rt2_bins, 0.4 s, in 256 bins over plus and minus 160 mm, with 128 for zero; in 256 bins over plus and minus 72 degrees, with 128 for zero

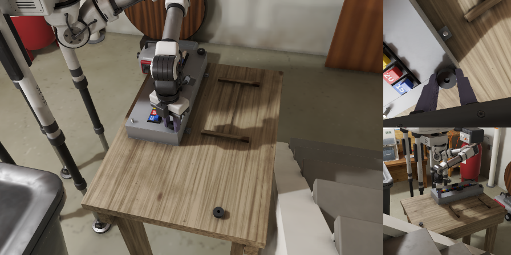R 576 -235 80, 1 0 -100, 86 -52 1, 28. Base. Camera 710 -937 856, -7 67 -74, 100 7 -4

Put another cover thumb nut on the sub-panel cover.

0 127 129 128 128 128 38 199 128 128 128
